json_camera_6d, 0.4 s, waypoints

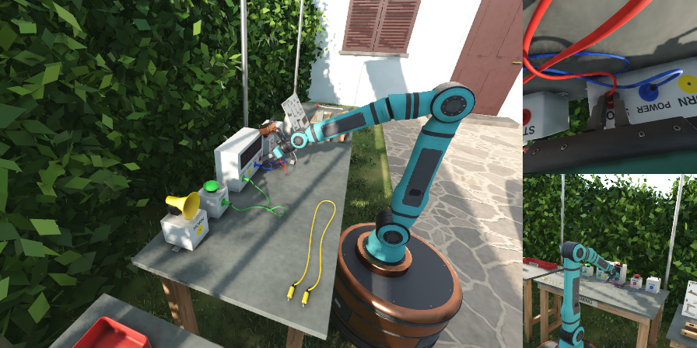R 15 -82 1230, -75 37 55, -36 48 -80, 13. Camera 618, 1 -86 -51
{"arm": {"position": [0.015, -0.082, 1.230], "rotation": [0.561, 0.797, 0.225, -0.356, 0.478, -0.803], "gripper": 0.013}}

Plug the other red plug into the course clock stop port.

{"arm": {"position": [0.016, -0.081, 1.230], "rotation": [0.544, 0.806, 0.232, -0.356, 0.472, -0.806], "gripper": 0.000}}
